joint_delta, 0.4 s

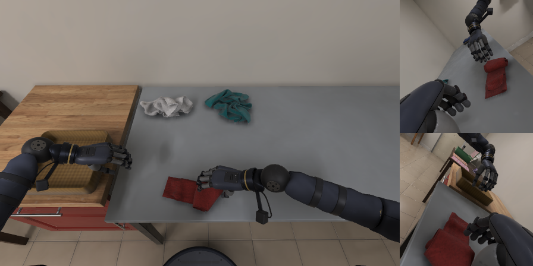R joints 27 50 -68 118 66 -31 -27, 354 -41 865, 7 29 -95, 22 93 30, 70, tips 15 4 125, 21 89 126, 4 90 125, -13 90 122, -27 90 109. L joints 1 49 -5 96 106 -75 -80, 418 275 903, 7 -37 -93, -16 91 -38, 50, tips 15 -15 124, 21 -79 126, 4 -79 125, -12 -79 122, -28 -82 109. Torso joints 773. Base. Head 0 52. Camera 125 0 1477, 62 0 -79, 0 -100 0

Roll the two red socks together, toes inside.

R502493480462542518437502t500499500i500501500m500501500r500501500l500502499 L500500500500500500500499t500500500i500500500m500500500r500500500l500500500 B500500500
